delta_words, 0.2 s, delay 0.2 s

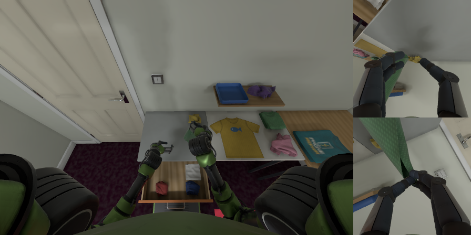R 109 608 376, -24 51 83, -94 -35 -6, 0, tips 0 -1 143, 12 3 146, -12 4 146. L -60 803 320, 53 71 47, -76 15 64, 32, tips 0 25 146, 12 -24 147, -12 -24 147. Base. Head 0 55. Camera 1758, 0 82 57, 100 0 0

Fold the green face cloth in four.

R right 3 down 18 near 17 cw 17 tipleft 2t500526482i500478487m500478487 L left 12 down 13 near 3 tipnear 6 ccw 4 tipleft 2t500500500i500500500m500500500 B500500500
